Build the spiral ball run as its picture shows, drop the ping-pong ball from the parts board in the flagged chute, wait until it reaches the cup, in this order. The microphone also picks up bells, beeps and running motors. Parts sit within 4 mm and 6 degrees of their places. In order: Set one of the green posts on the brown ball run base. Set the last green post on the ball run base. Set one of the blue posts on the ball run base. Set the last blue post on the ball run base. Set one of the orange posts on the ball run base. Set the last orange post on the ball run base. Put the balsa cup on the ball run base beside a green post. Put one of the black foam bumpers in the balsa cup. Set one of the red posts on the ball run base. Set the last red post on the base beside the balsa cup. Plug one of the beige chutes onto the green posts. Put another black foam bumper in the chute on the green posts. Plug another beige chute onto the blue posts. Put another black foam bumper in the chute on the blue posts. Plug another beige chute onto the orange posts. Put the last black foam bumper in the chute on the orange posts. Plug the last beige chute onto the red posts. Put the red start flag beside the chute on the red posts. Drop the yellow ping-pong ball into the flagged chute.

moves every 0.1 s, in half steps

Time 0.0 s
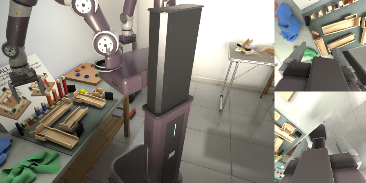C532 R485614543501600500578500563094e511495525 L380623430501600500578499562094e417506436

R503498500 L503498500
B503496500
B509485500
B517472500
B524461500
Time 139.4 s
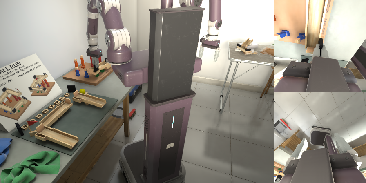C532 R616623548500600499570500428094e595501534 L426646566500600500593500462007e446530532

L498498499
hold
hold
hold
hold
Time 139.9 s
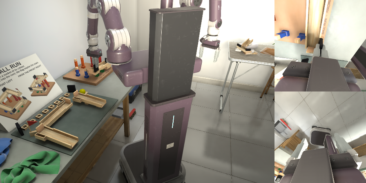C532 R616623548500600499570500428094e595501534 L426645566500600500593500462007e446529532

hold
hold
L500494500
L500488500
L501488498
hold
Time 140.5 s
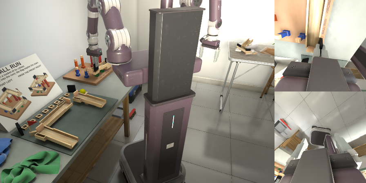C532 R616623548500600499570500428094e595501534 L426644566500600500593500462007e446528531

hold
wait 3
L500500497
L499500494
hold
hold
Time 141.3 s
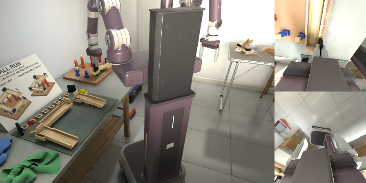C532 R616623548500600499570500428094e595501534 L426644565500600500593500462007e446528531

hold
hold
L498500499501500498500
L498504499
L498508499501500498500
L498510499
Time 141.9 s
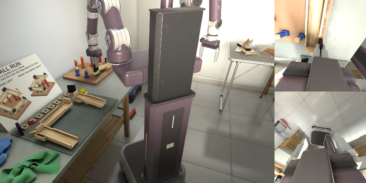C532 R616623548500600499570500428094e595501534 L426645565501600500593499462007e446529531

L498510499
L498510499
L498510499
L498510499
L498510499
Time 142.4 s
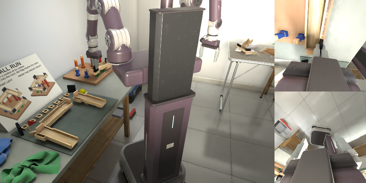C532 R616623548500600499570500428094e595501534 L426648565501600500593499462007e445531532

hold
hold
hold
L501498498500500500519
hold
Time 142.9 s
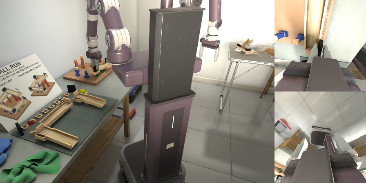C532 R616623548500600499570500428094e595501534 L426649565501600501593499462027e445532532

hold
hold
L498492499
L500470497
L498450489500498500500
L497446460500490500500
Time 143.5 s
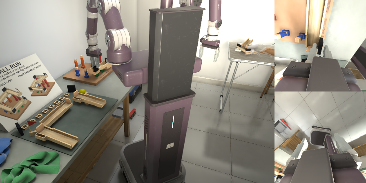C532 R616623548500600499570500428094e595501534 L426643565501600501593499463026e446528530

L494460429499480502500
L491484404499472502500
L490506391497468500500
L489516386498466499500
L489518386498466499540
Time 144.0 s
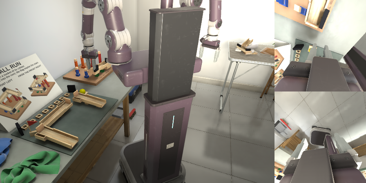C532 R616623548500600499570500428094e595501534 L423640541500600501599500486026e444519517

L491518387498468499540
L491518387497468500540
L490518384497466500512
L490518384497466500500
L489516386499466502500
